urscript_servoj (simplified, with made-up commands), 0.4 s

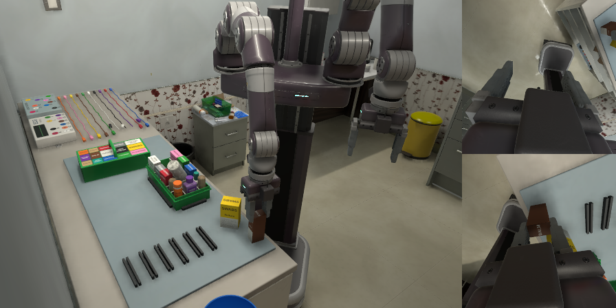R joints -26 61 21 70 -1 27 -14, 470 14 105, 0 0 -100, 66 -75 0, 40. L joints 16 9 36 105 0 31 -16, 377 279 299, -1 0 -100, 0 -100 0, 94. Torso joints 869. Base. Camera 1185 134 718, -83 -24 -50, -28 96 2
right: servoj([-0.4614, 1.0665, 0.3745, 1.2299, -0.0093, 0.4678, -0.2492])
right: rq_move(146)
left: servoj([0.2742, 0.1517, 0.6208, 1.8317, -0.0016, 0.5412, -0.2734])
left: rq_move(0)
set_torso([0.869])
set_base([0.000, 0.000, 0.0000])

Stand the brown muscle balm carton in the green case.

right: servoj([-0.4602, 0.9518, 0.4165, 1.2630, -0.0088, 0.5072, -0.2513])
right: rq_move(148)
left: servoj([0.2743, 0.1634, 0.6050, 1.8437, -0.0015, 0.5331, -0.2735])
set_torso([0.870])
